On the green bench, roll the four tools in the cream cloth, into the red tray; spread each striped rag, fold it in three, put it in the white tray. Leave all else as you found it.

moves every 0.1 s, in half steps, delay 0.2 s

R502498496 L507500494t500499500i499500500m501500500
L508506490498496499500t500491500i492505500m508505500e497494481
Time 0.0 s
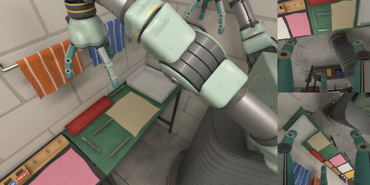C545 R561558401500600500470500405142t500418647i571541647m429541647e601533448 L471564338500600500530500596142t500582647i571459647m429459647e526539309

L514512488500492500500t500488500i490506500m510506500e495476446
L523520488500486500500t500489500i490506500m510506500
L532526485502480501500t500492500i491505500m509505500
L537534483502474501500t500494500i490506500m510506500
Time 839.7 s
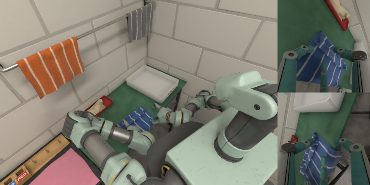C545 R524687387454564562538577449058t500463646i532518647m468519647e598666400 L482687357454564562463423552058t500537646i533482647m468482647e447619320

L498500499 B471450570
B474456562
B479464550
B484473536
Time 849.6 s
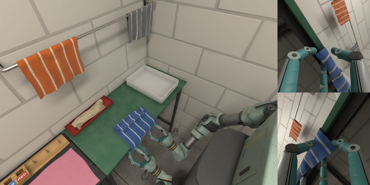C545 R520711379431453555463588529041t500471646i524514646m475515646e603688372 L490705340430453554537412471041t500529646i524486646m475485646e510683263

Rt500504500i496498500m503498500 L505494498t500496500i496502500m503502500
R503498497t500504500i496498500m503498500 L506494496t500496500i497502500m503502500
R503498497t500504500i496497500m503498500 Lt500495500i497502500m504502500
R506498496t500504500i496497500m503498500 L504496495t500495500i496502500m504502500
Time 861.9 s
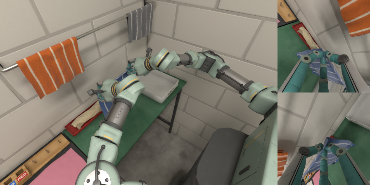C545 R487620409435558550545582465000t500492647i506504648m498502645e585608408 L456620369435557551455418535000t500508648i506496647m495496648e479595271

R533522479498500499500 L529524473497498497500
R535518474499500497500 L532518470
R538514472497500497500 L535514469497500497500
R541512470 L538512466497500497500
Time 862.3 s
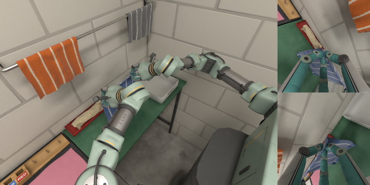C545 R492625405435558550546581464000t500492647i506504648m498502645e588610410 L461625365436558550454419536000t500508648i506496647m495496648e478597269

R544510468497502497500 L541510465495500496500
R544508467498500495500 L541510465
R544506468498500495500 L541508465497498497500
R544504468498500495500 L541506465497498497500
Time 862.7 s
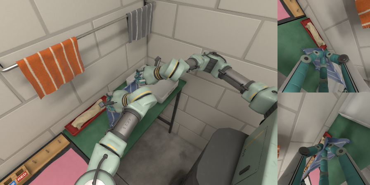C545 R498627400437560549547580463000t500492647i506504648m498502645e590609411 L467627360437561549452420537000t500508648i506496647m495496648e477595266

R544504468497502497500 L541504465497498497500
R544502467497502497500 L543502466497500497500
R546502467 L543502466497500497500
R544502468497500497500 L541502465
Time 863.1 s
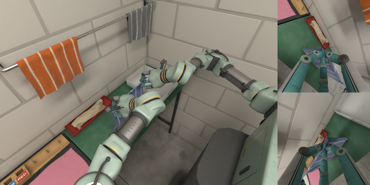C545 R506628394438562548549578462000t500492647i506504648m498502645e592607412 L475628354439563548451422538000t500508648i506496647m495496648e477593264

R541502470 L540502467497498497500
R538504472497500497500 L537506470
R535510474497500497500 L533510473497498497500
R532522476498500495500 L528522475497500497500
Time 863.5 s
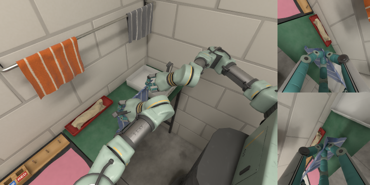C545 R512629389439563547550577461000t500492647i506504648m498502645e594603412 L481629349439564547449423539000t500508648i506496647m495496648e478589263

R528530479 L525530478497500497500
R526540480498500495500e501522503 L524540480497500497500
R523544481e499532502 L523544481497500497500
R522546483497502497500 L523546481497500497500
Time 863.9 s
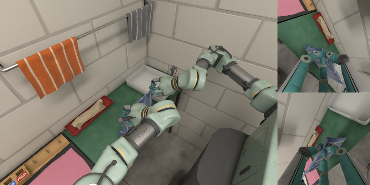C545 R516634386440565546551576460000t500492647i506504648m498502645e595604413 L485634346441566547448425540000t500508648i506496647m495496648e478590263

R522544483497500497500 L520544483497500497500
R522542483497500497500 L520542483497498497500
R521540485497500497500 L520542483497498497500
R521540487 L520540484
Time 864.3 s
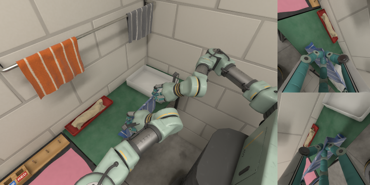C545 R520643383441567545553574459000t500492647i506504648m498502645e595608413 L489642343442568545446427541000t500508648i506496647m495496648e477593264

R518536488497500497500 L516538487496500498500
R513530490 L514532488
R510522491 L508522490
R507514494 L505514493499500497500
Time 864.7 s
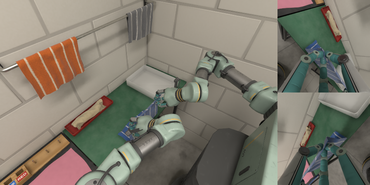C545 R522648381442569544554573458000t500492647i506504648m498502645e595611413 L491648341443569544446428542000t500508648i506496647m495496648e477596266

hold
hold
hold
hold
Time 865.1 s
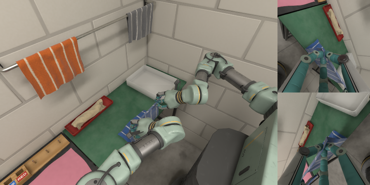C545 R523650381442569544554573457000t500492647i506504648m498502645e594613413 L492650341444570544445428543000t500508648i506496647m495496648e477597265

hold
L502498496
hold
hold
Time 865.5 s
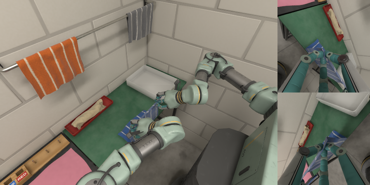C545 R523650381443569544554572457000t500492647i506504648m498502645e594613413 L492650341444570544445428543000t500508648i506496647m495496648e477597265

hold
hold
R503482499 L501484498
R503466499 L501468498
R503446497 L502448496501500503500
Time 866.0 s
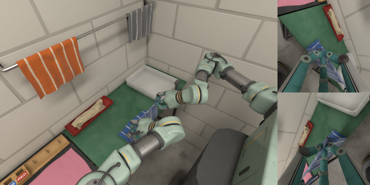C545 R523650381443569544554572457000t500492647i506504648m498502645e594612413 L492650341444570544445429543000t500508648i506496647m495496648e477597265

R505436498 L503438497
R503432497502502501500e498450495 L503434497503500503500
R503436497e500454496 L503436497
R503446497e500466496 L502448496501498503500
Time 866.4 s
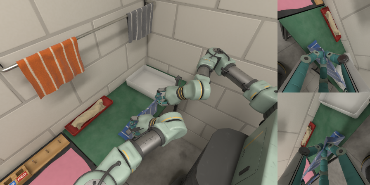C545 R523641381442569544554573457000t500492647i506504648m498502645e595604413 L492641341443569545446428543000t500508648i506496647m495496648e478589264

R503458497502500501500 L502460496501498503500
R504472495502500501500 L502472496
R506484496 L503484497501500503500
R507504494 L504504495500500500500
